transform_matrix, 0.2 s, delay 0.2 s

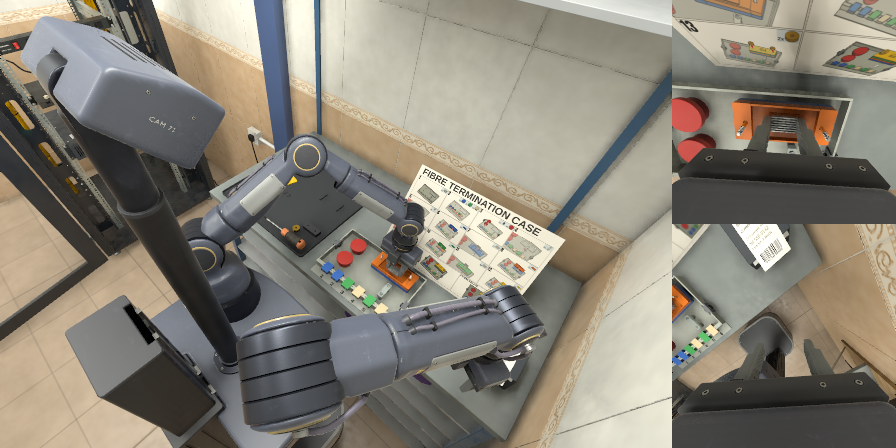R 242 -401 253, 0 0 -100, -50 -86 -1, 56. L 473 -121 44, -2 0 -100, 1 -100 0, 35. Base. Camera -74 -364 902, 48 44 -76, 69 -72 2
right matrix: 0.865 -0.502 0.004 0.242 -0.502 -0.865 0.004 -0.401 0.001 -0.006 -1.000 0.253; gripper: 0.056
left matrix: 1.000 0.014 -0.020 0.473 0.014 -1.000 0.004 -0.121 -0.020 -0.004 -1.000 0.044; gripper: 0.035
base: 0.000 0.000 0.000

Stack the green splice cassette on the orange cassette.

right matrix: 0.865 -0.502 0.004 0.243 -0.502 -0.865 0.004 -0.401 0.002 -0.005 -1.000 0.253
left matrix: 1.000 0.014 -0.022 0.472 0.014 -1.000 0.004 -0.120 -0.021 -0.004 -1.000 0.043; gripper: 0.050
